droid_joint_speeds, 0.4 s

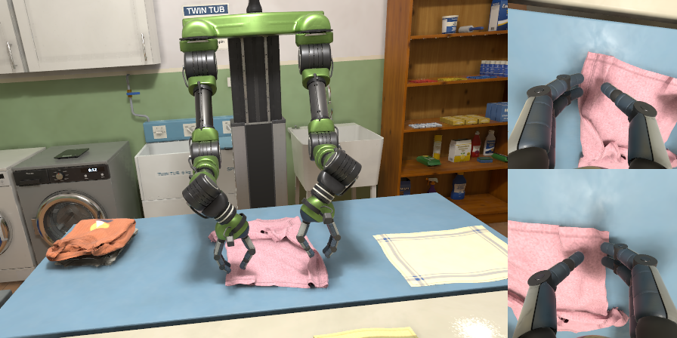R joints 0 33 63 40 -95 94, 665 -149 900, 1 0 -100, 1 -100 0, 24, tips 0 -21 145, 12 20 147, -12 20 146. L joints -7 33 68 39 -88 97, 692 80 935, 14 0 -99, 0 -100 0, 25, tips 0 21 146, 12 -20 147, -12 -21 147. Torso joints 678. Base. Camera 1541 -138 1458, -95 6 -31, 8 99 -6

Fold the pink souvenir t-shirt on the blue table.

[0.00, 0.00, -0.01, 0.00, 0.01, 0.00, 0.81, 0.000, 0.000, 0.000, 0.000, 0.000, 0.000, 0.000, 0.000, 0.000, 0.00, 0.01, -0.02, 0.00, 0.01, 0.00, 0.81, 0.000, 0.000, 0.000, 0.000, 0.000, 0.000, 0.000, 0.000, 0.000, 0.000, 0.000, 0.000, 0.000]
